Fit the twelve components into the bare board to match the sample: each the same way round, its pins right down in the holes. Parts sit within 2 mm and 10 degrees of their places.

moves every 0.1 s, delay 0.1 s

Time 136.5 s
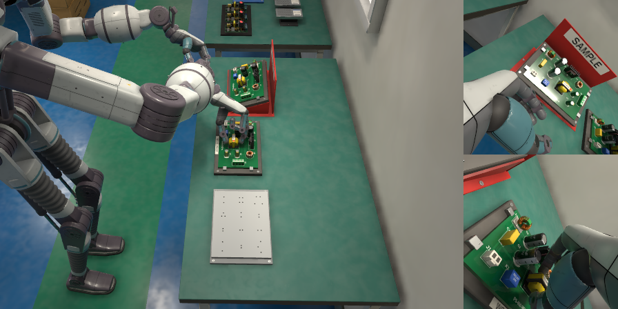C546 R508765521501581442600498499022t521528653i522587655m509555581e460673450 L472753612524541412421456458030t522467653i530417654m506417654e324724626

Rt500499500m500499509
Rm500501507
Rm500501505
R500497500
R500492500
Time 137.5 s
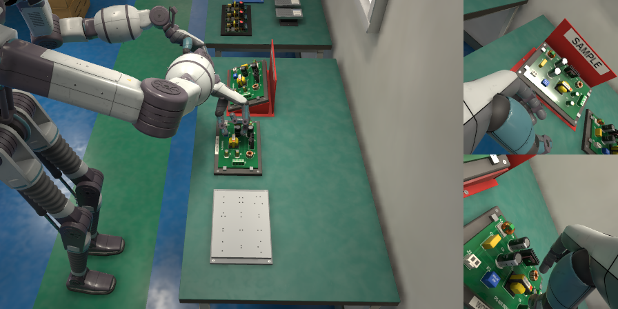C546 R508751521502582442600497500024t521527653i522589655m508554593e463665446 L472753612524541412421456458030t522467653i530417654m506417654e324724626

R499461492499493500500e505474481
R498465487498489500500e504472474
R498471482498485500500e502472468
R498480479497483500500e500474464
R498488478498482499500e497477463
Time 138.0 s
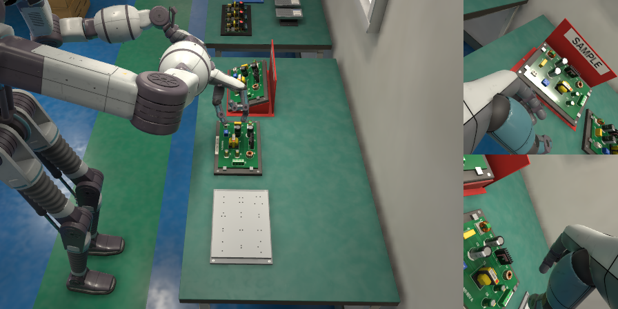C546 R508734514516580442597497522024t521527653i522589655m508554593e464650432 L472753612524541412421456458030t522467653i530417654m506417654e324724626

R497496477498481499500
R497499477498481499500
R497500477498481500500
R497501477498481499500e488483461
R498500476499481499500e486482461
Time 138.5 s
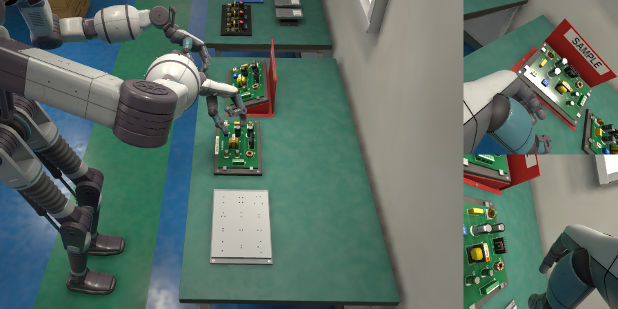C546 R507733502538576448584496555024t521527653i522589655m508554593e460642412 L472753612524541412421456458030t522467653i530417654m506417654e324724626

R498501476499481499500e483484460
R498501476499481499500e481486460
R498501476499481498500e479486460
R498501475499481498500e477487460
R498501475499481499500e473491458
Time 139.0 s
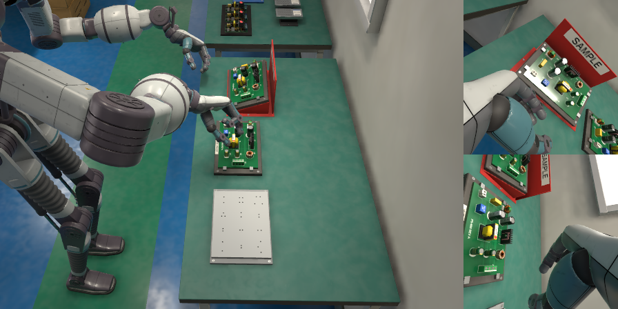C546 R507733490556573462560496580024t521527653i522589655m508554593e450634392 L472753612524541412421456458030t522467653i530417654m506417654e324724626

R498501475500481499500e466501454
R499501475500481498500e464503456
R500501476500481498500
R500501478500483498500
R500501483500487499500
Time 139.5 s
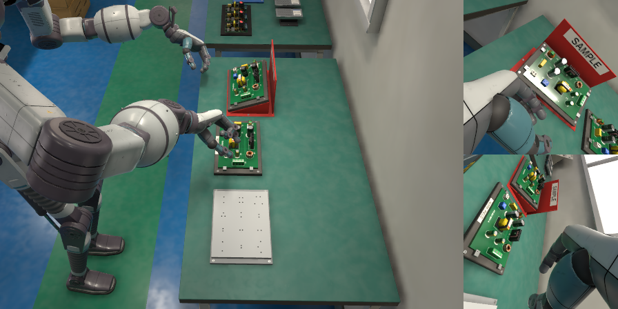C546 R506733479568571482530496595024t521527653i522589655m508554593e434633372 L472753611524541412421456458030t522467653i530417654m506417654e324724626

R500501489500492500500
R501500494500495500500
R501501497
hold
hold
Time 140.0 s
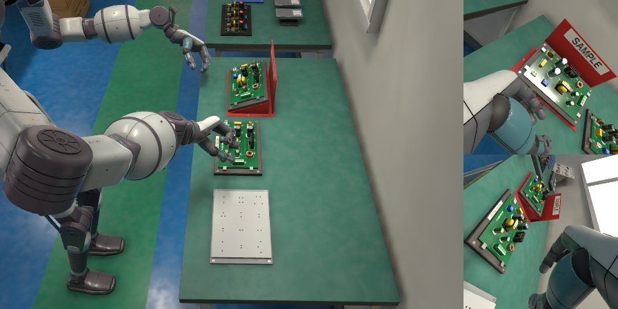C546 R506733476570570488521496598024t521527653i522589655m508554593e430632368 L472753612524541412421456458030t522467653i530417654m506417654e324724626

hold
hold
hold
hold
hold
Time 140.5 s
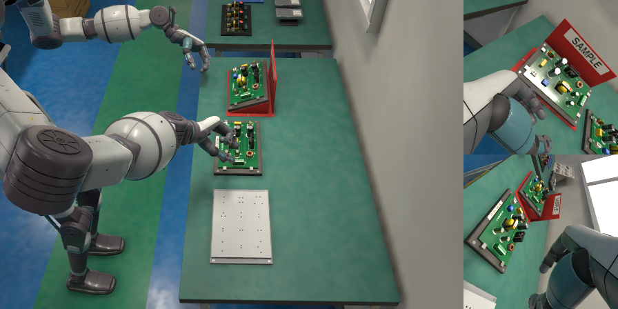C546 R506733476570570488521496598024t521527653i522589655m508554593e430632368 L472753612524541412421456458030t522467653i530417654m506417654e324724626

hold
hold
hold
hold
hold
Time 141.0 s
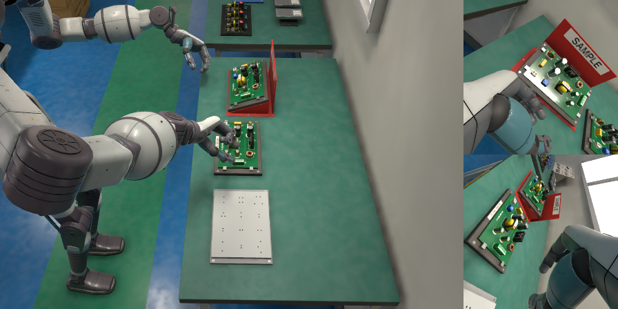C546 R506733476570570488521496598024t521527653i522589655m508554593e430632368 L472753612524541412421456458030t522467653i530417654m506417654e324724626

done
